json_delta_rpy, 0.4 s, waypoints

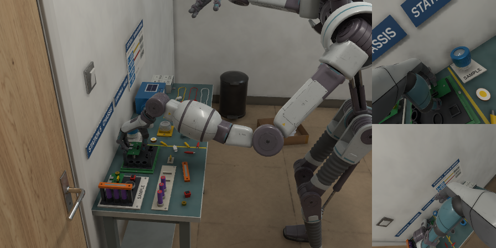R 604 25 1373, 46 73 -51, 70 -65 -30, 119, tips 21 -14 152, 30 130 154, 6 130 155. L 879 263 844, 0 1 -100, -100 0 0, 45, tips 21 -24 153, 33 -89 155, 9 -90 154. Base. Camera 504 1614 1807, 10 -85 -52, -99 -11 -1

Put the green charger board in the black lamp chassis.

{"right": {"position": {"x": -0.1, "y": 0.0, "z": -0.1}}, "left": {"position": {"x": 0.0, "y": 0.0, "z": -7.0}, "grip": 0.25, "thumb": {"thumb_x": 0.0, "thumb_y": -4.0, "thumb_z": 0.0}, "index": {"index_x": 0.0, "index_y": 2.0, "index_z": 0.0}, "middle": {"middle_x": 0.0, "middle_y": 2.0, "middle_z": 0.0}}}
